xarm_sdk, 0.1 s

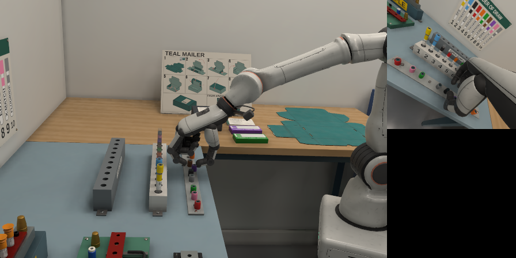R 580 201 36, 7 2 -100, 92 39 8, 11, tips 24 44 155, 25 90 157, 9 62 105, -14 57 94, -30 56 85. Camera 268 1184 514, 29 -90 -33, -95 -32 6
arm.set_servo_cartesian([580.2, 200.9, 36.2, 175.5, 0.4, 113.2])
arm.set_gripper_position(70)
arm.move_thumb(24.2, 43.6, 155.0)
arm.move_index(24.6, 90.2, 156.6)
arm.move_middle(9.2, 62.1, 104.9)
arm.move_ring(-13.8, 56.9, 94.1)
arm.move_little(-30.0, 55.7, 84.7)

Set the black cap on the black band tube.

arm.set_servo_cartesian([580.4, 200.6, 28.5, 175.5, 0.4, 113.2])
arm.set_gripper_position(67)
arm.move_thumb(24.3, 43.7, 155.0)
arm.move_index(24.6, 90.0, 156.6)
arm.move_middle(9.2, 62.3, 105.2)
arm.move_ring(-13.8, 56.9, 94.0)
arm.move_little(-30.5, 55.6, 84.2)
